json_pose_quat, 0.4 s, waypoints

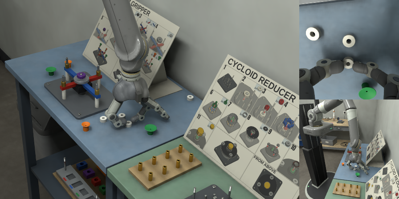R 555 -60 12, 0 0 -100, 98 21 0, 15, tips 0 -22 158, 30 124 158, 0 17 159, -30 122 159. Camera 224 -1316 962, 25 80 -55, 96 -27 5
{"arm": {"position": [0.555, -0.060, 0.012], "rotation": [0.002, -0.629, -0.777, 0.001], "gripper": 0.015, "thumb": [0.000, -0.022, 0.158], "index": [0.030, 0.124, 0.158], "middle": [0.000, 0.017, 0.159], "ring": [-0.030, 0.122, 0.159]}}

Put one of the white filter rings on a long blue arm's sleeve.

{"arm": {"position": [0.550, -0.055, 0.049], "rotation": [0.002, -0.626, -0.780, 0.001], "gripper": 0.000, "thumb": [0.000, -0.017, 0.156], "index": [0.030, 0.118, 0.162], "middle": [0.000, 0.010, 0.157], "ring": [-0.030, 0.114, 0.165]}}
